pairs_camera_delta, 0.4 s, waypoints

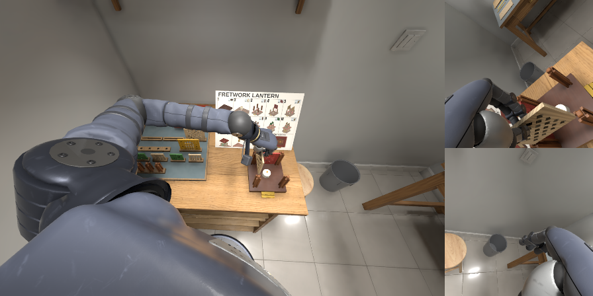R 513 4 283, 0 56 83, 57 -68 46, 96, tips 15 -12 123, 21 106 124, 4 106 125, -13 107 122, -28 104 102. L 153 18 645, 1 38 93, -100 1 0, 1, tips 15 -39 124, 24 -55 125, 6 -55 125, -10 -42 56, -22 -41 51. Base. Head 35 56. Camera 768, 0 -56 -83

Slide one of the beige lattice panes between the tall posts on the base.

R: position x=+0 y=+0 z=+0 thumb thumb_x=+0 thumb_y=+0 thumb_z=+0 | L: position x=+1 y=+26 z=+38 rotation rx=+0.1 ry=+0.0 rz=+0.2 grip=-1 thumb thumb_x=+1 thumb_y=-14 thumb_z=-5 index index_x=-1 index_y=+7 index_z=-3 middle middle_x=+0 middle_y=+7 middle_z=-3 ring ring_x=+0 ring_y=+0 ring_z=+0 little little_x=+1 little_y=+0 little_z=+0 | base forward=+0 left=+0 turn_left=+0.0 | head pan=-0.2 tilt=+0.0
